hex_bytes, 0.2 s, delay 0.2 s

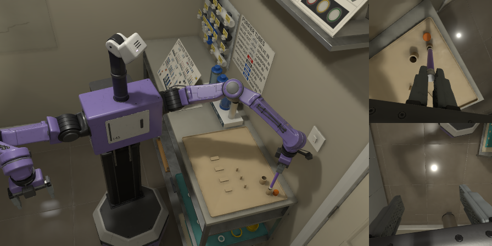R -438 965 547, 0 100 0, 90 0 44, 94. L 526 1146 848, 0 100 -1, -46 0 -89, 14. Base. Camera 1366, 5 72 70, 100 -7 0

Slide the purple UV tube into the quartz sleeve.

80080080080080080000072590C6907FA80944DFED800800800
